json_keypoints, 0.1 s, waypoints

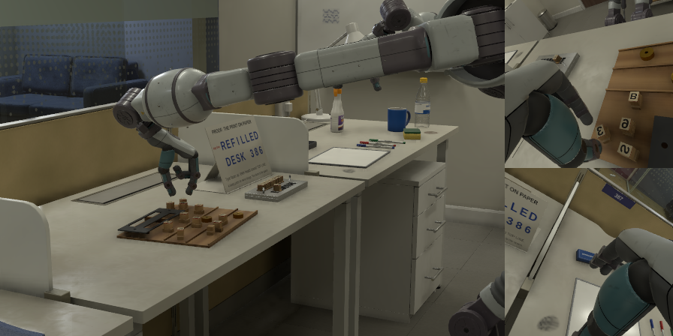R 647 -248 288, 0 0 -100, 100 0 0, 119, tips 21 -14 152, 30 130 154, 6 130 155. L 804 431 57, 0 0 -100, 57 82 0, 12, tips 21 -35 153, 23 -81 155, 8 -54 93. Base. Camera -602 2032 555, 58 -79 -20, -81 -59 0
{"right": {"points": [647.4, -248.4, 407.8, 577.8, -248.3, 287.8, 716.8, -248.4, 287.8], "thumb": [21.3, -13.6, 151.9], "index": [30.0, 129.6, 153.6], "middle": [5.7, 130.3, 154.5]}, "left": {"points": [803.7, 431.8, 177.2, 813.2, 444.5, 57.2, 795.3, 418.4, 57.2], "thumb": [21.2, -35.4, 152.9], "index": [23.0, -81.2, 155.1], "middle": [8.4, -53.8, 92.9]}, "base": [0.0, 0.0, 0.000]}

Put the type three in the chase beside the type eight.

{"right": {"points": [647.4, -248.6, 407.7, 577.9, -248.4, 287.8, 716.9, -248.6, 287.7], "index": [30.0, 129.5, 153.6]}, "left": {"points": [797.4, 431.5, 173.1, 806.9, 445.0, 53.2, 788.8, 418.5, 53.1], "thumb": [21.9, -35.4, 152.6], "index": [23.3, -81.4, 154.5], "middle": [8.3, -53.9, 93.1]}, "base": [-0.1, 0.9, 0.000]}
